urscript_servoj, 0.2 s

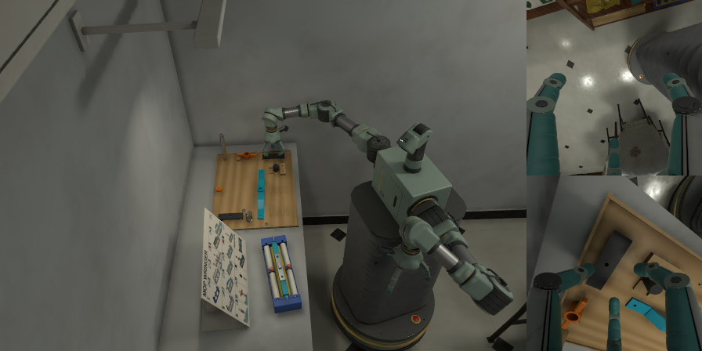R joints 83 80 -89 65 -119 101 60, 393 -670 70, 0 1 -100, 28 96 1, 65, tips 0 -41 147, 35 20 147, -35 20 146. L joints 153 76 -110 130 -108 145 -88, 253 358 330, 0 0 -100, 0 -100 0, 142, tips 0 82 147, 71 -41 147, -71 -41 147. Torso joints 305. Base. Camera 869 995 1624, -17 -69 -71, -95 29 -6
servoj([1.4457, 1.3973, -1.5609, 1.1390, -2.0781, 1.7599, 1.0505]) # right
rq_move(138) # right
set_thumb([0.000, -0.041, 0.147]) # right
set_index([0.035, 0.020, 0.147]) # right
set_middle([-0.035, 0.020, 0.146]) # right
servoj([2.6736, 1.3263, -1.9207, 2.2748, -1.8873, 2.5240, -1.5390]) # left
rq_move(0) # left
set_thumb([0.000, 0.082, 0.147]) # left
set_index([0.071, -0.041, 0.147]) # left
set_middle([-0.071, -0.041, 0.147]) # left
set_torso([0.305])
set_base([0.000, 0.000, 0.0000])

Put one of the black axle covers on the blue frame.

servoj([1.4246, 1.3941, -1.5617, 1.1096, -2.0616, 1.7301, 1.0393]) # right
rq_move(137) # right
set_middle([-0.035, 0.021, 0.146]) # right
set_base([0.000, 0.000, 0.0004])
